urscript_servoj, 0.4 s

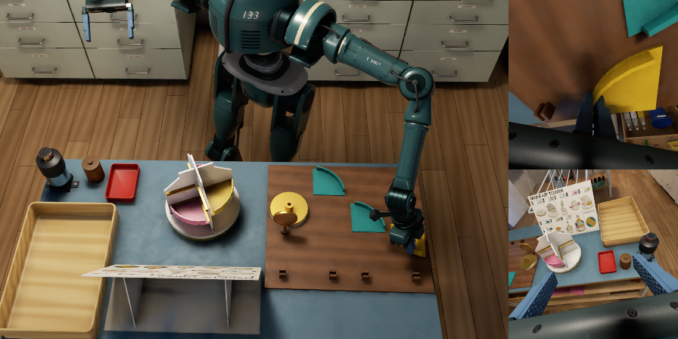R joints 79 105 -51 140 -67 49 3, 358 -260 406, 66 51 -56, 60 -80 -2, 110. L joints 73 91 -112 76 -104 49 -94, 282 709 27, 1 34 -94, -100 2 0, 4. Torso joints 485. Base. Camera 1139 787 1527, -46 -33 -82, -56 83 -2
servoj([1.3785, 1.8394, -0.8946, 2.4424, -1.1706, 0.8599, 0.0488]) # right
rq_move(0) # right
servoj([1.2747, 1.5949, -1.9472, 1.3270, -1.8163, 0.8476, -1.6380]) # left
rq_move(246) # left
set_torso([0.485])
set_base([0.000, 0.000, 0.0000])

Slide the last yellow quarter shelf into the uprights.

servoj([1.3797, 1.8431, -0.8966, 2.4427, -1.1670, 0.8584, 0.0444]) # right
servoj([1.3025, 1.6378, -1.8999, 1.3855, -1.8484, 0.9199, -1.6375]) # left
rq_move(254) # left
